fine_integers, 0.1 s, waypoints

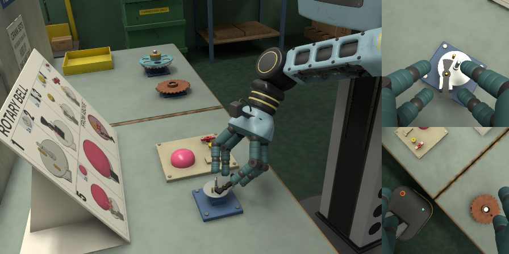R 359 -218 336, 34 27 -90, 62 -79 0, 112, tips 19 -66 131, 19 66 131, -19 66 131, -19 -66 131. L 518 217 68, 59 21 -78, 37 -93 3, 31, tips 19 24 131, 19 -23 131, -19 -22 131, -19 22 131. Base. Camera 782 702 480, -31 -82 -48, -92 39 -6
35867,-21780,33633,-27669,-9582,-6315,11170,1857,-6585,13115,1857,6569,13121,-1857,6569,13121,-1857,-6570,13121,51804,21663,6803,-28217,-5584,-10010,3063,1857,2357,13119,1857,-2326,13105,-1857,-2208,13081,-1857,2210,13089,0,0,0

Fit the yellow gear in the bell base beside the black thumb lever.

35861,-21871,33617,-27672,-9587,-6329,11170,1857,-6583,13116,1857,6567,13122,-1857,6567,13122,-1857,-6567,13122,51668,20801,9779,-28148,-5539,-10006,3093,1857,2397,13115,1857,-2332,13096,-1857,-2243,13094,-1857,2297,13106,-17,30,1
